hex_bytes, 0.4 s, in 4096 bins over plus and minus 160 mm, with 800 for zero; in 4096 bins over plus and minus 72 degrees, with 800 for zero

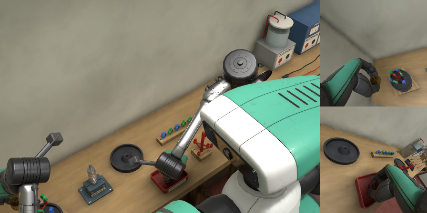R 21 1002 709, -1 100 0, 15 0 99, 7, tips 16 30 124, 16 60 125, 6 45 62, -10 43 55, -22 42 51. L -339 768 476, -1 100 0, 91 1 -41, 22, tips 15 -26 124, 24 -63 125, 6 -65 125, -10 -43 56, -22 -42 51. Base. Camera 1020, 0 70 72, 100 1 0

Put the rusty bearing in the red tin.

8078008057FF7FB7F5E487FD7528267E78A2823800800800800800800800800800800800800800800800EA7800800800800800800800800800800800800800800800800800800
